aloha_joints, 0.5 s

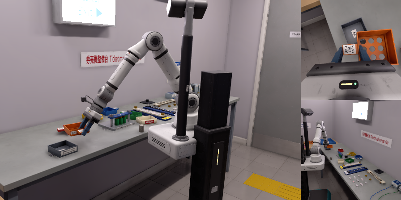R joints -75 29 115 -96 -9 -97, 179 588 99, 0 58 -82, 100 1 0, 48. Torso joints 512. Base. Camera -1088 1024 576, 81 -54 -22, -55 -84 4
[-1.316, 0.514, 2.010, -1.671, -0.150, -1.688, 0.44, 0.512, 0.000, 0.000, 0.000]

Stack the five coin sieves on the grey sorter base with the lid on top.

[-1.295, 0.616, 1.920, -1.690, -0.334, -1.929, 0.33, 0.512, 0.000, 0.000, 0.000]
